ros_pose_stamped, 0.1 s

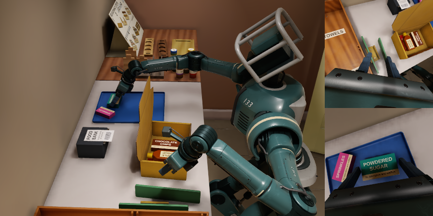R 699 -350 33, 54 -3 -84, -7 -100 0, 110. L 407 360 224, 47 -34 -82, -58 -81 0, 41. Base. Camera 380 1213 1005, 4 -84 -55, -100 -5 -1
right_pose: {position: {x: 0.6995, y: -0.3504, z: 0.0326}, orientation: {x: 0.960, y: -0.035, z: 0.279, w: 0.008}}
right_gripper: {position: 0.1100}
left_pose: {position: {x: 0.4070, y: 0.3598, z: 0.2239}, orientation: {x: 0.907, y: -0.292, z: 0.288, w: 0.094}}
left_gripper: {position: 0.0406}
base: {forward: 0.0000, left: 0.0000, turn_left: 0.000}

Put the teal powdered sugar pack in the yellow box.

right_pose: {position: {x: 0.6995, y: -0.3504, z: 0.0266}, orientation: {x: 0.959, y: -0.035, z: 0.280, w: 0.008}}
left_pose: {position: {x: 0.4068, y: 0.3596, z: 0.2240}, orientation: {x: 0.907, y: -0.292, z: 0.288, w: 0.094}}
